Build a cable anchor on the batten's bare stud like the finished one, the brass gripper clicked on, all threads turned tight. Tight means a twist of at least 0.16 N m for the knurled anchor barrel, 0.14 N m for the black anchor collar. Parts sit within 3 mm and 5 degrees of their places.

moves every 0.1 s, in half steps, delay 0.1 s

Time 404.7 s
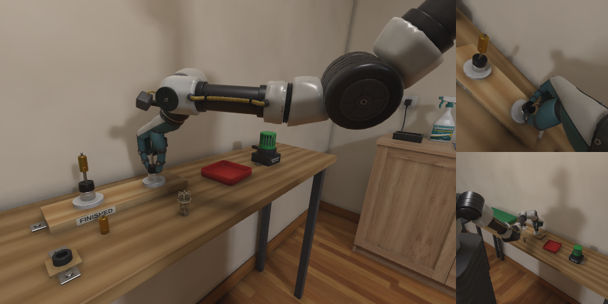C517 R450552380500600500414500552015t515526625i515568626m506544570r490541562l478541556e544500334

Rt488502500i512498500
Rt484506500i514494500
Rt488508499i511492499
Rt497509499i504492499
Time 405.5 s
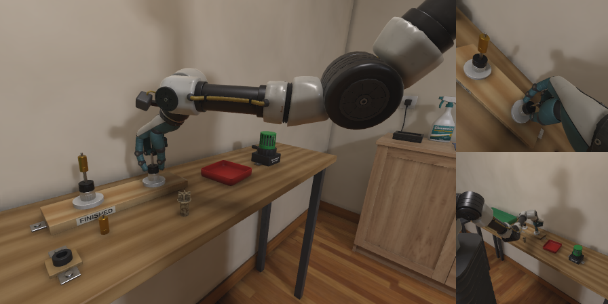C517 R450552380500600500414500552002t500535624i528559625m506544570r490541562l478541556e544500334

Rt510506499i495493498
Rt510507498i494493497
Rt512507498i494493497
Rt512508497i494493496
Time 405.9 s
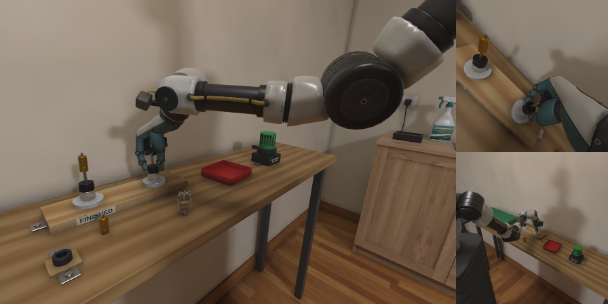C517 R450551380500600500414500552006t504532625i525561626m506544570r490541562l478541556e544500334

Rt512510497i494492497
Ri494491497
Rt509512497
Rt503500500i497501500
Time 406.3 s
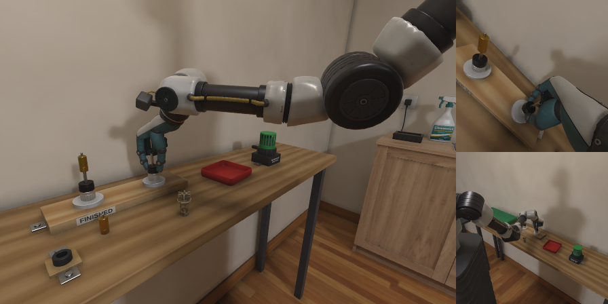C517 R450552380500600500414500552011t513529625i517565626m506544570r490541562l478541556e544500334

Rt501497500i499504500
Rt500495499i500505500
Rt496497499i503503499
Rt490500500i509500500
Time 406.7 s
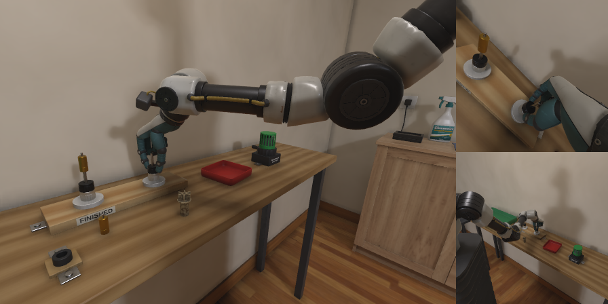C517 R450552380500600500414500552016t515526624i515569626m506544570r490541562l478541556e544500334

Rt485505500i513495500
Rt486508500i514493500
Rt493509500i507492500
Rt502510500i500491499
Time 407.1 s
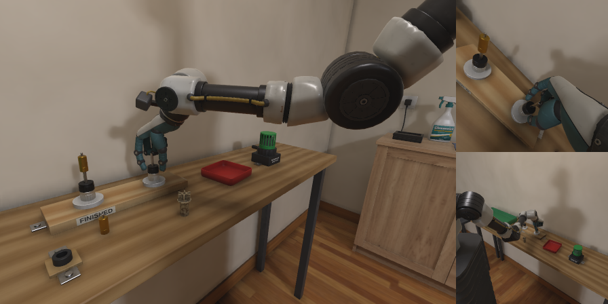C517 R450552380500600500414500552010t499530625i531564625m506544570r490541562l478541556e544500334

Rt508512499i494488498
Rt509511499i493489497
Rt510506499i495493497
Ri495493497
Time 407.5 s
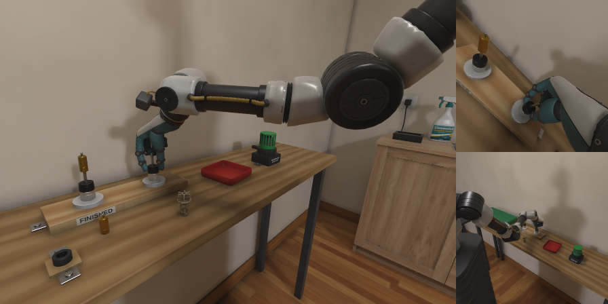C517 R450552380500600500414500552002t501535625i528559626m506544570r490541562l478541556e544500334

Rt511506499i495493497
R502496498t511507498i494493497
Rt512508498i493493497
Rt512509497i493493497
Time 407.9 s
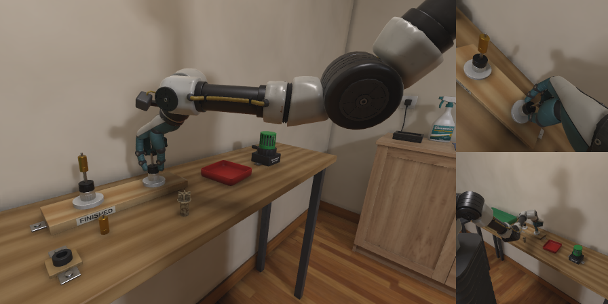C517 R450552380500600500414500552007t505531625i525562626m506544570r490541562l478541556e544500334

Rt511510497i494491497
Rt510511497i496490497
hold
Rt502498500i498503500
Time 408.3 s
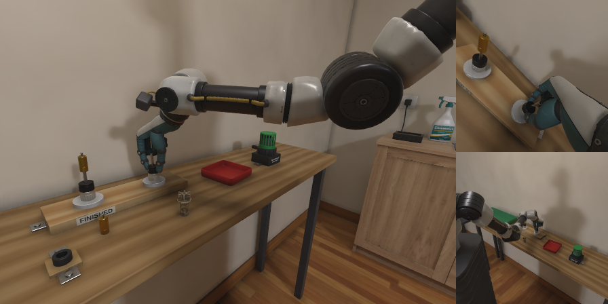C517 R450552381500600500414500552011t515529625i516565626m506544570r490541562l478541556e544500334

Rt500495499i499505500
Rt498495499i501505499
Rt493498500i507502500
Rt487503500i512497500
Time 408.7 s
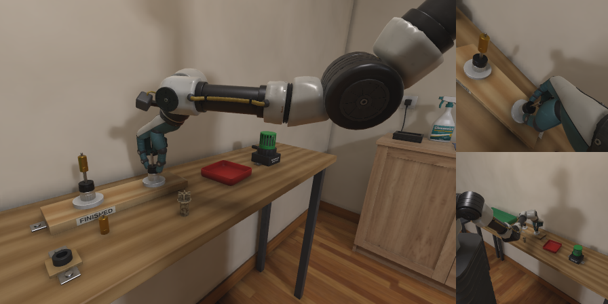C517 R450552380500600500414500552017t514525624i516570625m506544570r490541562l478541556e544500334

Rt485507500i514493500
Rt490509500i510492500
Rt498509500i503492499
Rt506511499i496490498
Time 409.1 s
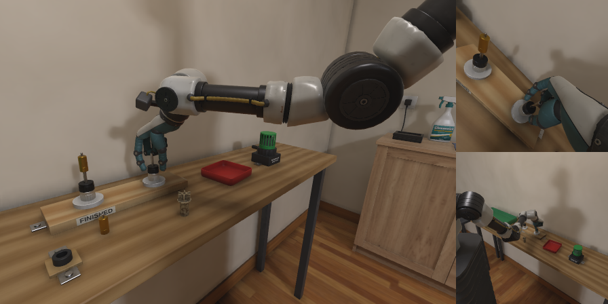C517 R450552380500600500414500552008t498531625i531563625m506544570r490541562l478541556e544500334

Rt509512499i493488497
Rt510507499i495492498
Ri495493498
Rt510506499
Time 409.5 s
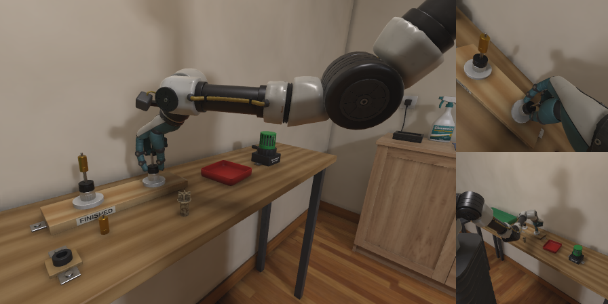C517 R450552380500600500414500552002t501534625i528559625m506544570r490541562l478541556e544500334

Rt510507498i494494497
Rt511508498i493493497
Rt512509497
R502496498t512510497i494492497
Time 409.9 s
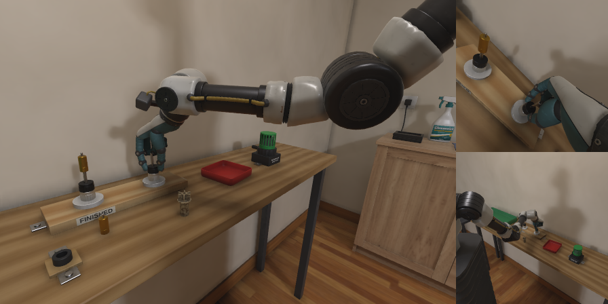C517 R450552380500600500414500552008t506530625i523563626m506544570r490541562l478541556e544500334

Ri495491497
Rt508512497
Rt502499500i497502500
Rt501496500i499505500
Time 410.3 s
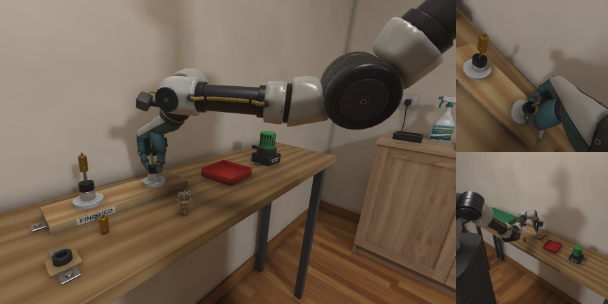C517 R450552380500600500414500552011t514529625i516565626m506544570r490541562l478541556e544500334

Rt500495500
Rt496497499i504503499
Rt489501500i510499500
Rt485506500i514495500
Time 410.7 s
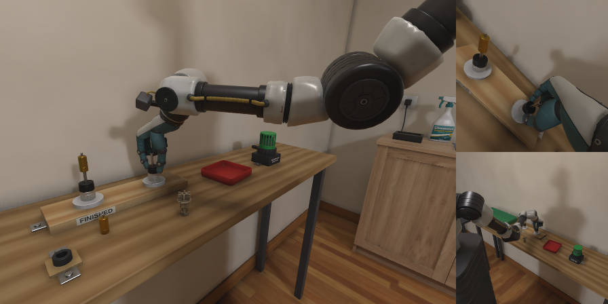C517 R450552380500600500414500552017t510525625i519570625m506544570r490541562l478541556e544500334

Rt487508500i513493500
Rt495509499i506492499
Rt503511499i498490498
Rt509512499i494488498
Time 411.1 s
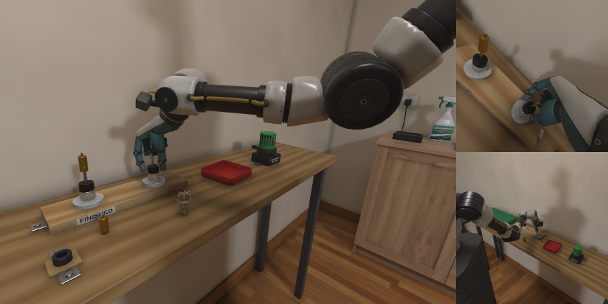C517 R450552380500600500414500552005t499533624i531562625m506544570r490541562l478541556e544500334

Rt510508500i494491498
Ri495493498
Rt510507499
Rt511507498i495494497
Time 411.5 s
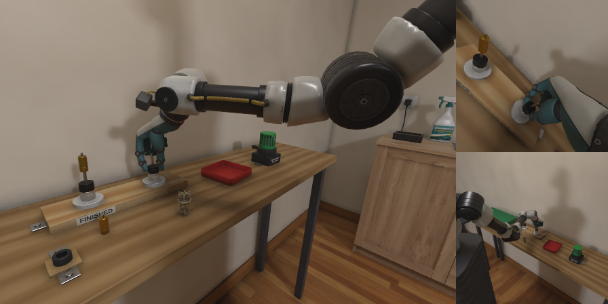C517 R450552380500600500414500552003t502534625i527560625m506544570r490541562l478541556e544500334

Rt511507498i494494497
Rt511508497i493493497
Rt511509497i493492497
Rt510511497i494491497
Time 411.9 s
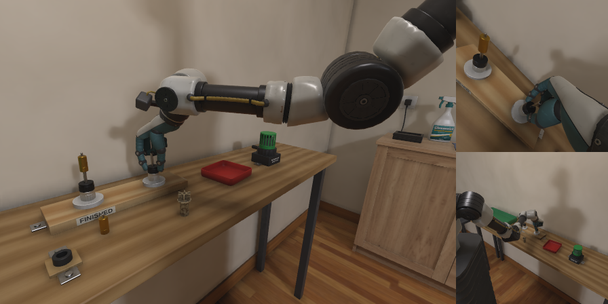C517 R450552380500600500414500552009t508530625i522563626m506544570r490541562l478541556e544500334

Rt509512497
Rt504500500i497501500
Rt503498499i499504500
Rt502496499i499505500
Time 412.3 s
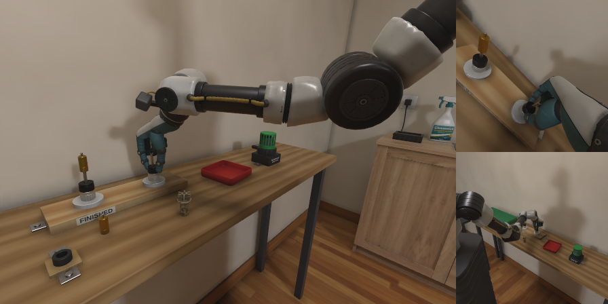C517 R450552380500600500414500552012t513528625i516566626m506544570r490541562l478541556e544500334

Rt499497500i502504500
Rt492499500i508501500
Rt486504500i513496500
Rt485508500i514493500
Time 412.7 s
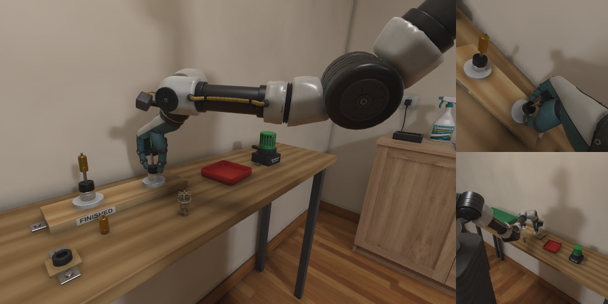C517 R450552380500600500414500552017t510525625i521570626m506544570r490541562l478541556e544500334

Rt491508500i508492500
Rt500510500i501491499
Rt508511499i495489497
Rt509512499i493488497
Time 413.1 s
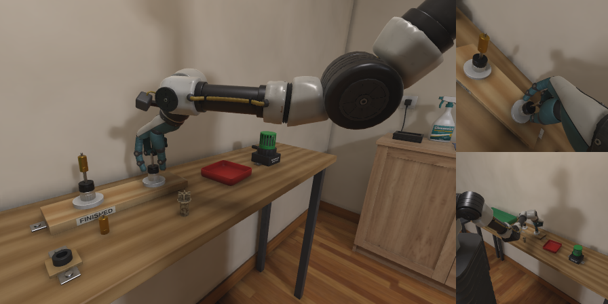C517 R450552380500600500414500552003t499534625i530560625m506544570r490541562l478541556e544500334

Rt510507499i495493498
Rt510506499i495493498
Rt511506499i495494497
Rt511506498i494494497
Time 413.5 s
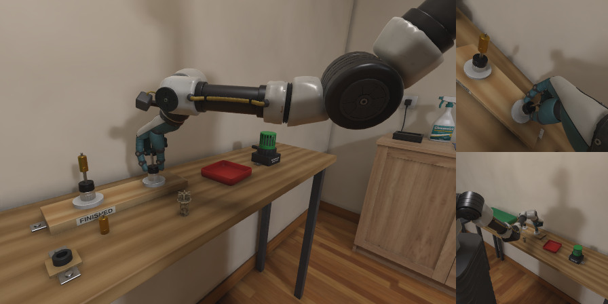C517 R450552380500600500414500552002t501535624i527559626m506544570r490541562l478541556e544500334

R502496498t513506498i494494497
Rt513507498i493493497
Rt514508498i494493497
Rt514509498i495492497
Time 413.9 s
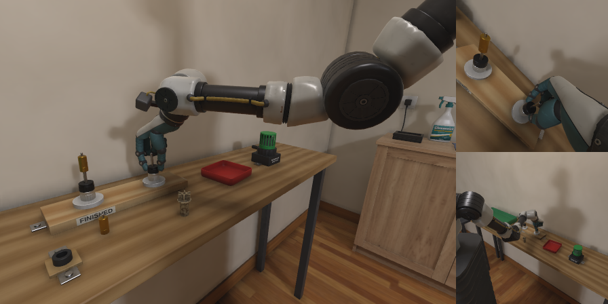C517 R450552380500600500414500551007t504531624i521563625m506544570r490541562l478541556e544500334

Ri497491497
Rt509497501i496503500
Rt507494500i498505500
Rt505494500i500505500
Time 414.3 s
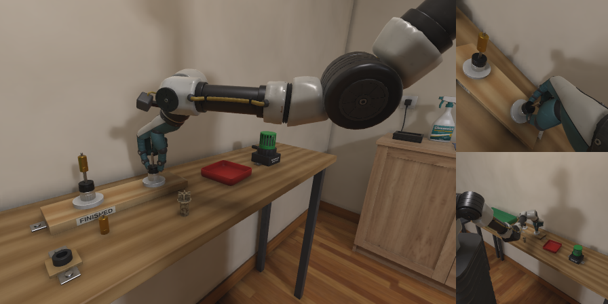C517 R450552381500600500414500552012t510528624i515566625m506544570r490541562l478541556e544500334

Rt497498500i506503500
Rt489502500i512499500
Rt485507500i514494500
Rt488508500i511492500
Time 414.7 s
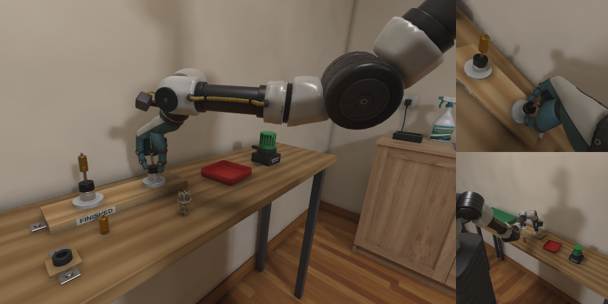C517 R450552380500600500414500552016t507526624i524569626m506544570r490541562l478541556e544500334

Rt496509500i504491499
R502496498t505511499i497490498
Rt509512499i493488497
Rt510507500i494492498
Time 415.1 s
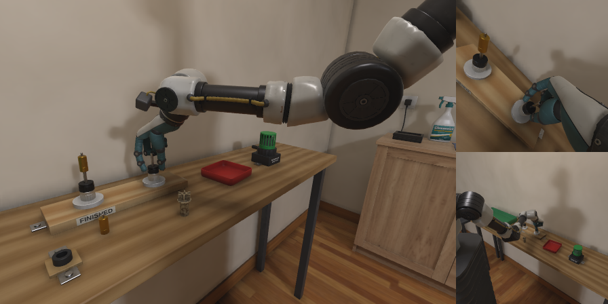C517 R450552380500600500414500552001t500535624i529559625m506544570r490541562l478541556e544500334

Rt510506500i495493498
Rt510507499i495494498
Rt511507498i495494497
Rt512507498i494494497
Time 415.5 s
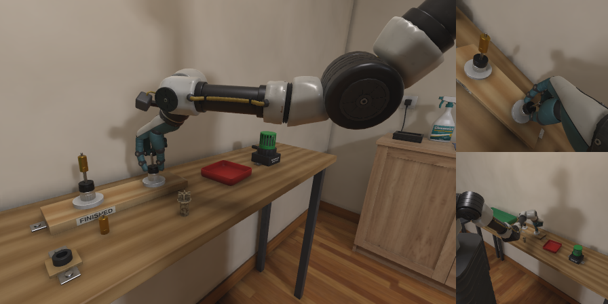C517 R450552380500600500414500552003t501534624i526560625m506544570r490541562l478541556e544500334

Rt513508498i493494497
Rt514508498i494493497
Ri494492497
Rt514510497
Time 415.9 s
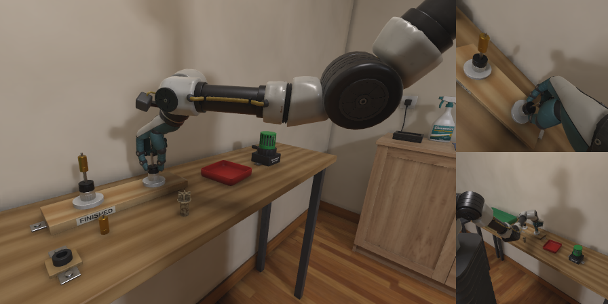C517 R450552380500600500414500551008t505531624i520563625m506544570r490541562l478541556e544500334

Rt510509498
Rt508503499i499497499
Rt507496500i499504500
Rt507494500i499506500
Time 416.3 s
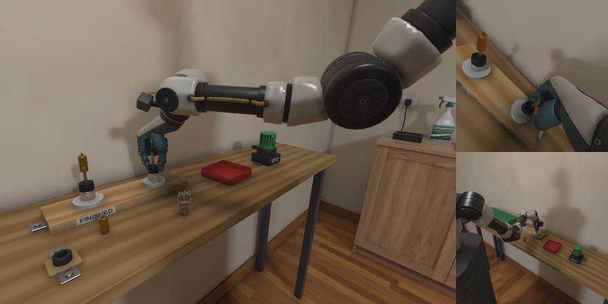C517 R450552381500600500414500552010t509530624i516565625m506544570r490541562l478541556e544500334

hold
hold
hold
hold
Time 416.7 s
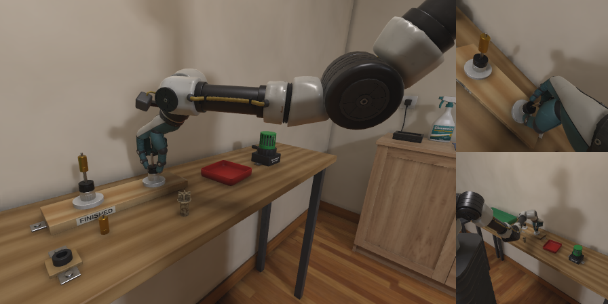C517 R450552380500600500414500552018t515525624i515571625m506544570r490541562l478541556e544500334

Rm500500501
Ri500499500m500500502r500500502l500499502
Rl501498503
Rt500497500i500501500m500500502
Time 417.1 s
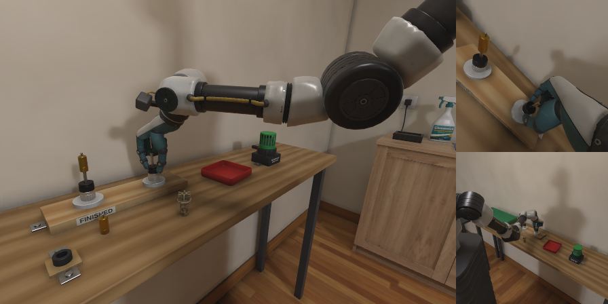C517 R450552380500600500414500552018t515524624i515570625m506544571r490541564l479540558e544500334

Rt500497501m500500502r499500502l501499502
R502498498
Rm500500502r500499501l500500501
R502498498r500499501
Rm500499501
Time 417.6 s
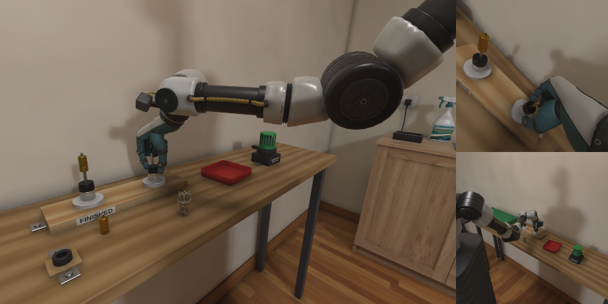C517 R450552380500600500414500552022t515521625i515572625m506544574r490541566l479539560e544500334

R502498498
hold
R502498496
hold
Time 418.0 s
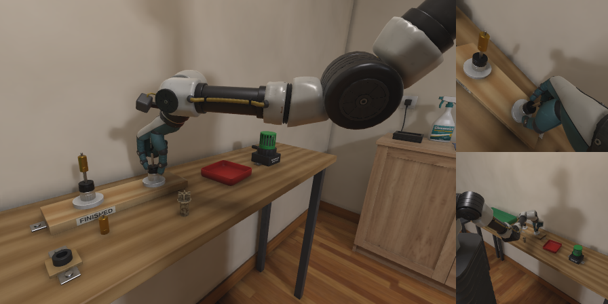C517 R450552380500600500414500552021t515521625i515572625m506543574r490540566l479539560e544500334

R502498498
hold
hold
R502496498
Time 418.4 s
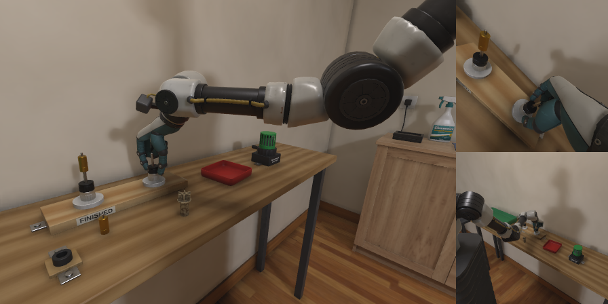C517 R450553380500600500414500552021t515521625i515572625m506543574r490540566l479539560e544500334

R502498498
hold
hold
hold
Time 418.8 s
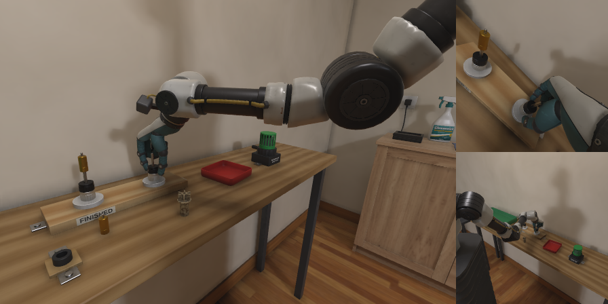C517 R450553380500600500414500552021t515521625i515572625m506543574r490540566l479539560e544500334

R500494496
hold
R502492498
R502492498
